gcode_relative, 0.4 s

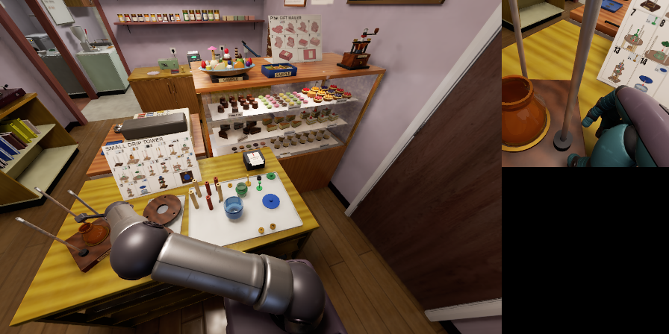R 543 587 73, -7 39 -92, 99 17 -1, 24, tips 15 20 125, 15 73 125, 7 44 74, -10 40 66, -22 39 59. Base. Camera 20 133 774, 68 -22 -70, -30 -95 0

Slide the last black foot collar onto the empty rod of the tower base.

G91 G1 X7.8 Y-80.4 Z43.7 A0.1 B0.0 C-10.5 S21.3
